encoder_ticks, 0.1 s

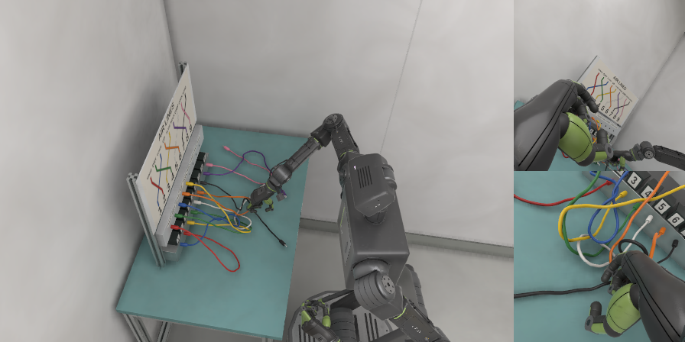R joints 17 81 -46 122 46 -43 50, 378 -320 36, -9 12 -99, 99 8 -8, 20, tips 17 23 106, 17 72 107, 6 44 74, -10 40 66, -21 39 60. L joints -48 13 28 134 143 -62 -31, 209 180 250, 8 -99 9, -87 -11 -49, 17, tips 17 -25 106, 17 -69 108, 6 -44 75, -10 -40 66, -21 -39 59. Torso joints 456. Base. Camera 370 875 1746, 1 -64 -77, -100 0 -2
2244,2967,1527,3432,2577,1561,2619,20,17,23,106,17,72,107,6,44,74,-10,40,66,-21,39,60,1500,2201,2371,3574,3670,1339,1701,17,17,-25,106,17,-69,108,6,-44,75,-10,-40,66,-21,-39,59,456,0,0,2048

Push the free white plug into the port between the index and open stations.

2267,3011,1539,3420,2715,1581,2546,20,17,23,106,17,72,107,6,43,74,-10,40,66,-21,39,60,1499,2202,2371,3574,3670,1339,1701,17,17,-24,106,17,-69,108,6,-44,75,-10,-40,66,-21,-39,59,456,0,0,2048
